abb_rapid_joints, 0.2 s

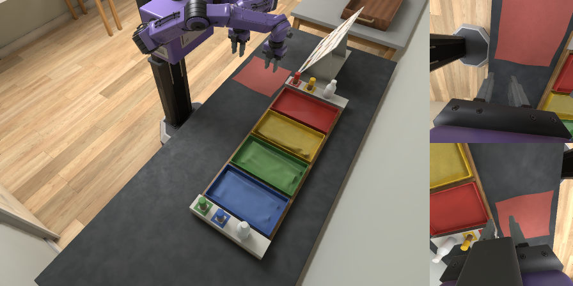R joints 126 -14 43 59 -2 -87 162, 542 70 989, 0 0 -100, -100 2 0, 34. L joints 82 36 110 126 44 135 128, 350 73 990, 0 0 -100, 100 -2 0, 33. Torso joints 709. Base. Camera 935 -860 1800, -35 43 -83, 80 60 -3
T_ROB_R: MoveAbsJ [126.5,-14.0,42.6,59.1,-2.1,-86.6,162.4], vmax, fine, tool0;
T_ROB_R: g_MoveTo 33.7;
T_ROB_L: MoveAbsJ [82.4,35.9,110.2,126.3,44.0,135.0,128.4], vmax, fine, tool0;
T_ROB_L: g_MoveTo 33.5;
Set_torso [709.5];
Set_base [0.0,0.0,0.0];

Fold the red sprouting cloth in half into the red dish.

T_ROB_R: MoveAbsJ [124.4,-15.0,41.3,59.8,-3.9,-82.7,160.9], vmax, fine, tool0;
T_ROB_L: MoveAbsJ [78.9,37.0,108.6,127.7,41.6,132.2,130.0], vmax, fine, tool0;
